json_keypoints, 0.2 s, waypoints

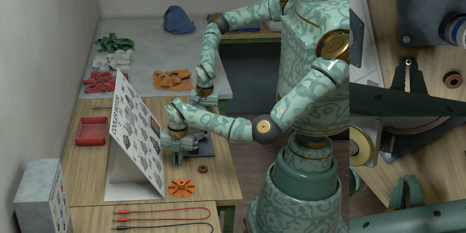R 423 -96 14, 0 1 -100, 96 -27 -1, 9. L 552 179 14, 1 0 -100, -96 27 -1, 9. Base. Camera 634 1358 946, -5 -84 -53, -100 7 -1
{"right": {"points": [423.9, -97.7, 133.6, 409.3, -92.5, 13.7, 437.3, -100.5, 13.5]}, "left": {"points": [550.4, 179.1, 134.0, 538.0, 182.5, 13.8, 566.0, 174.6, 14.2]}, "base": [0.0, 0.0, 0.000]}

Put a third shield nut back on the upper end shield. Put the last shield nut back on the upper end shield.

{"right": {"points": [423.4, -97.7, 135.6, 410.5, -92.9, 15.7, 435.8, -100.0, 15.6]}, "left": {"points": [550.5, 179.7, 136.6, 539.4, 182.7, 16.4, 565.0, 175.5, 16.8]}, "base": [-0.1, -0.1, 0.000]}
